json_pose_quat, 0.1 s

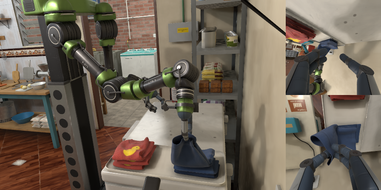R 679 -414 190, 0 9 -100, -4 100 9, 0, tips 0 -10 145, 12 4 147, -12 4 147. L 479 -60 152, 58 -62 -53, 71 70 -4, 31, tips 0 25 146, 12 -24 147, -12 -24 146. Base. Camera 792 -1156 598, -32 90 -30, 95 31 -9
{"right": {"position": [0.679, -0.414, 0.190], "rotation": [0.001, 0.022, -0.999, -0.043], "gripper": 0.000, "thumb": [0.000, -0.010, 0.145], "index": [0.012, 0.004, 0.147], "middle": [-0.012, 0.004, 0.147]}, "left": {"position": [0.479, -0.060, 0.152], "rotation": [0.440, 0.327, 0.811, -0.203], "gripper": 0.031, "thumb": [0.000, 0.025, 0.146], "index": [0.012, -0.024, 0.147], "middle": [-0.012, -0.024, 0.146]}, "base": [0.000, 0.000, 0.000]}

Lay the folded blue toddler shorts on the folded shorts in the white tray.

{"right": {"position": [0.678, -0.403, 0.188], "rotation": [-0.001, 0.022, -1.000, -0.016], "thumb": [0.000, -0.001, 0.141], "index": [0.012, -0.004, 0.143], "middle": [-0.012, -0.005, 0.143]}, "left": {"index": [0.012, -0.023, 0.147]}}
